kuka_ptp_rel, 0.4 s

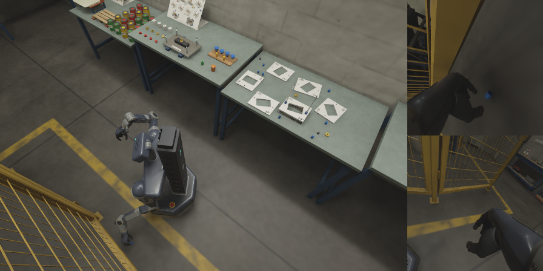R joints 66 81 -36 120 94 -106 38, 367 -222 600, -5 17 -98, 97 26 0, 19, tips 15 23 125, 15 71 125, 7 44 74, -10 40 66, -21 39 60. L joints 81 4 -57 65 -45 -71 59, 262 476 57, -49 11 -87, -23 -97 0, 19, tips 15 -23 124, 15 -71 126, 6 -43 74, -10 -40 66, -22 -39 60. Torso joints 20. Base. Camera -390 631 2105, 5 -54 -84, -99 -10 0

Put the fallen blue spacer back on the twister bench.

L: PTP_REL {A1 -0.71, A2 1.20, A3 -0.15, A4 -3.24, A5 0.19, A6 2.56, A7 1.19}
